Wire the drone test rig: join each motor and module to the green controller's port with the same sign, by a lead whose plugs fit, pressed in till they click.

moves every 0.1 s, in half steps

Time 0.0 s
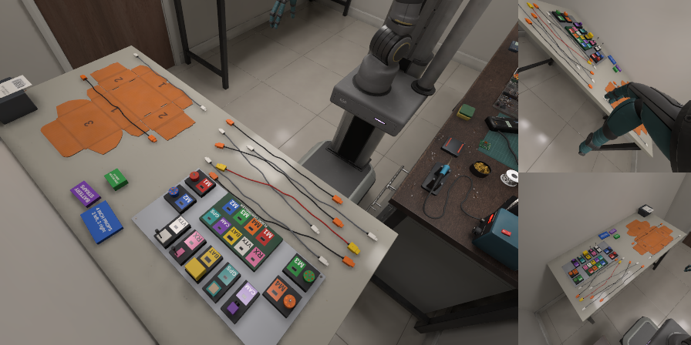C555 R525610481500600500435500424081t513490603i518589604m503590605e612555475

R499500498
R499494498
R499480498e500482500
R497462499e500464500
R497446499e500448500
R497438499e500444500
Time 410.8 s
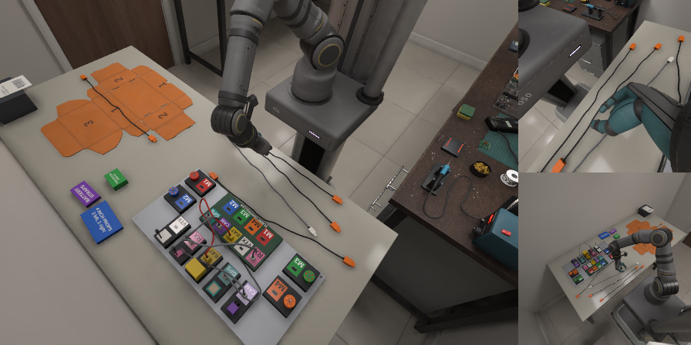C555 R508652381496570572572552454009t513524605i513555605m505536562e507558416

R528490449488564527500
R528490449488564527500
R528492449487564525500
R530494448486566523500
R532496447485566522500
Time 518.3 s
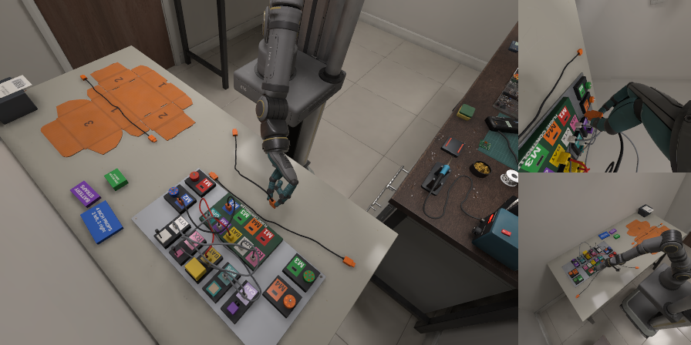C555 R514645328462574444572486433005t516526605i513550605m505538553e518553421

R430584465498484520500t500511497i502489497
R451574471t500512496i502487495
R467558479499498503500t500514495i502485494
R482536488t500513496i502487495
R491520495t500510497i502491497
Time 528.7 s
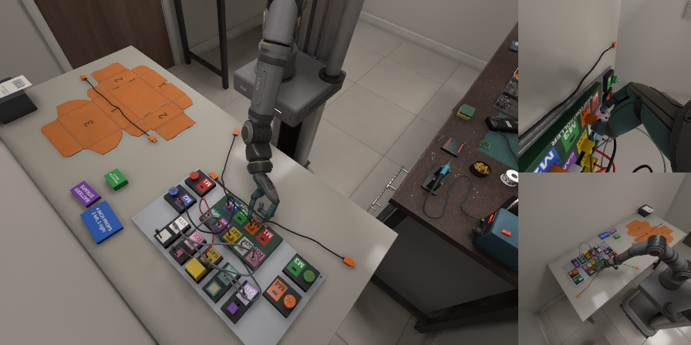C555 R507660327456569443579500439013t513522604i513557605m505537561e517563411

R545430583511508506500m500499501
R539432590521516508500
R528442586533520512500
R516456576542524510500
R503466568547524508500
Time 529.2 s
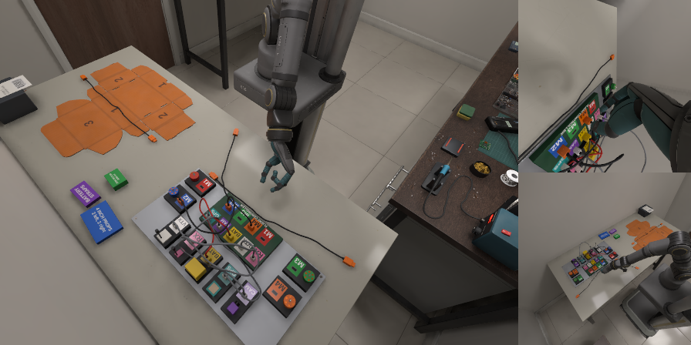C555 R513648345446575462571517431012t513522604i513557605m505536562e524548429

R497474563550522505500
R488480564554520503500
R480484565555518500500
R473486568558516492500
R467490571560512483500
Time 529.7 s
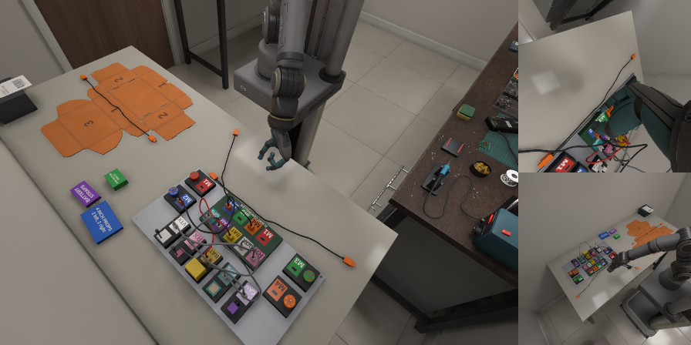C555 R510644360443582500562543434012t513522604i513557605m505536562e521544436

R462496573562506471500
R457502573559502461500
R453506573554498455500
R450510570549498448500
R449514568543496444500
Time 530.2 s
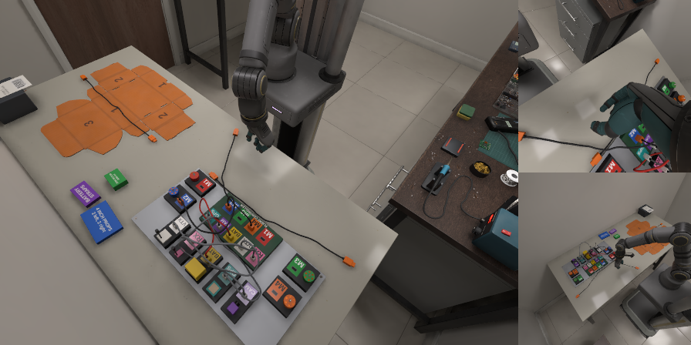C555 R502645376468588535575546453012t513522604i513557605m505536562e512546432

R446520567540496441500
R444526568537494438500
R442532568534494437500
R442540568531494436500
R442550567529494435500
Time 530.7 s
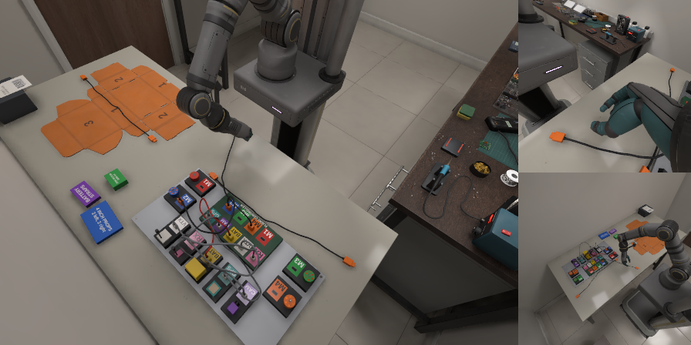C555 R492652391505582557592518465012t513522604i513557605m505536562e495557424

R446560561525496441500e415602460
R453568553520498450500
R468564536512498468500
R482554523507498482500
R491534510
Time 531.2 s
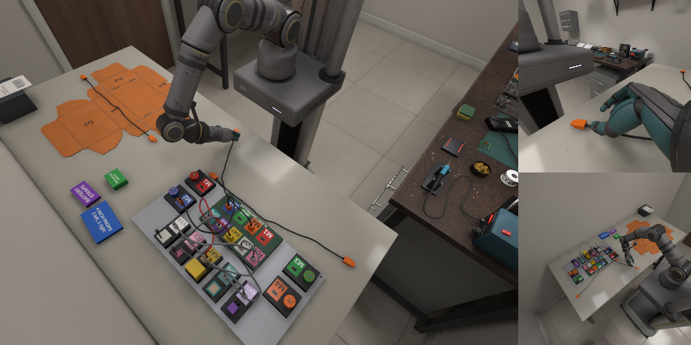C555 R485664400526571566595495468012t513522604i513557605m505536562e481576418

R497520503
hold
hold
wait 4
R501500502
hold
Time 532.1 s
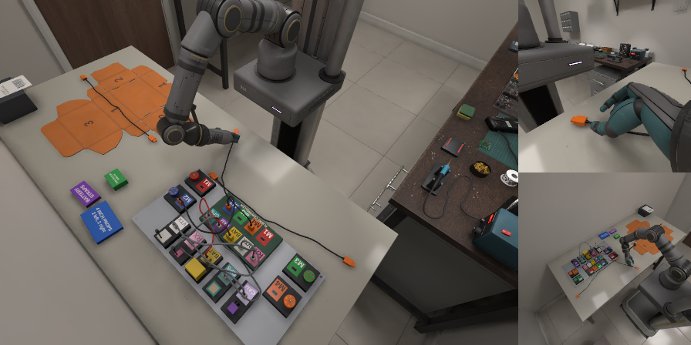C555 R485666400526570566595495468012t513522604i513557605m505536562e480579417

hold
R500498500
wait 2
R501502508
R505508517
R508514529500496500500
R511520536
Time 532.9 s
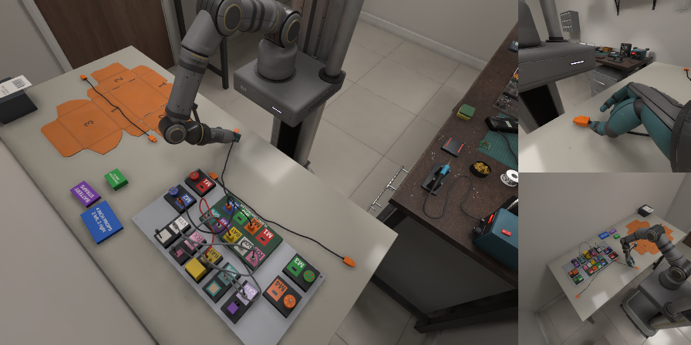C555 R486667402526570566595495468012t513522604i513557605m505536562e480578418

R511526536500494500500
R510530533
R505526522500496500500
R503520512
hold
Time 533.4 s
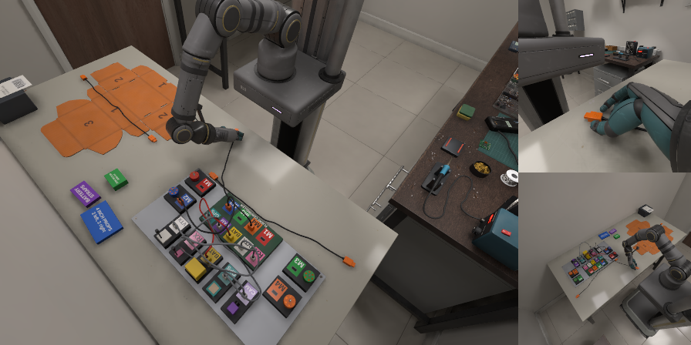C555 R488672408524570567596495471011t514522604i513557605m505536562e479579418

hold
Rt497500501i500497500
Rt497503501i500495500
hold
R499506503t497504500i500494500
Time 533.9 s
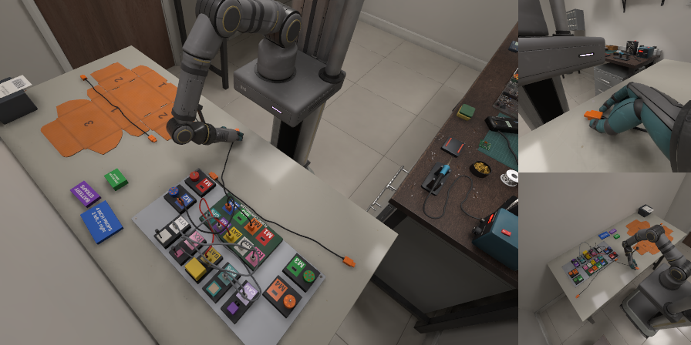C555 R488672408524570567596495471009t516524605i513554606m505536562e479579417

Rt497506500i500494500
Ri501493500
Rt497504498i500494498
Rt498512496i502487495m500500498
Rt499519493i503480492m500500497
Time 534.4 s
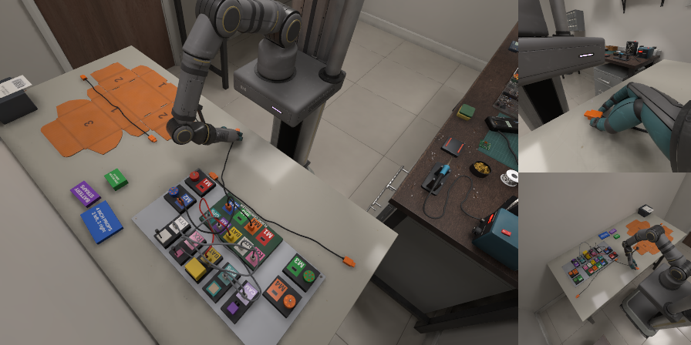C555 R488672408524570567596495471005t516526605i514552606m505536562e479579417

R499506503t499521492i503479491
Rm500500497
Rm500500497
Ri501479490
Rm500500497
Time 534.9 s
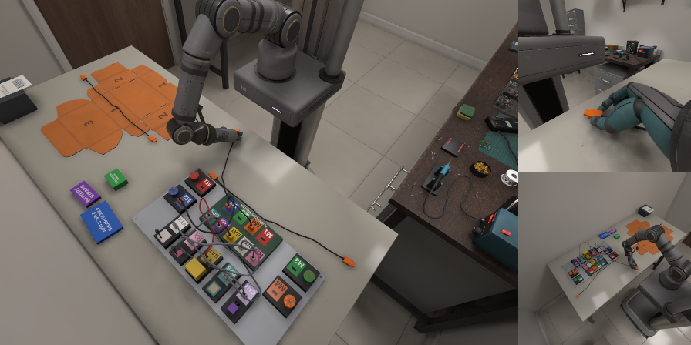C555 R488672408524570567596495471004t517527604i515551606m505536557e479579417

hold
Ri504480492m500500497
hold
R497498497
R499486492498500501500m500501499
R499460478496502502500
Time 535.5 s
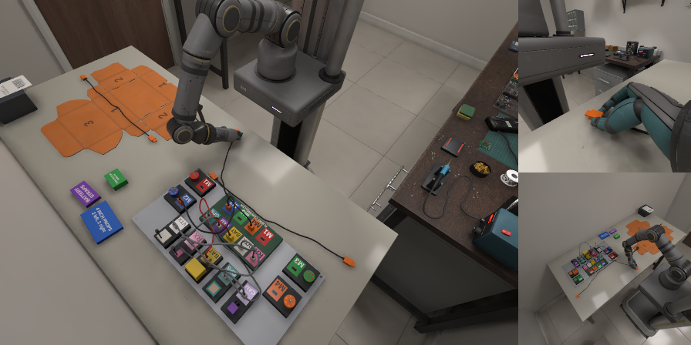C555 R488672408524570567596495471004t515527604i513550605m506537553e479579418

R504424463492502501500t500518494i503483493m500501499
R506394447488504503500t500512496i502488496
R508376433485506505500t500510497i502490497
R510372424481508506500t500511497i502489497
R514372416479508507500t500513496i502487496e544438522
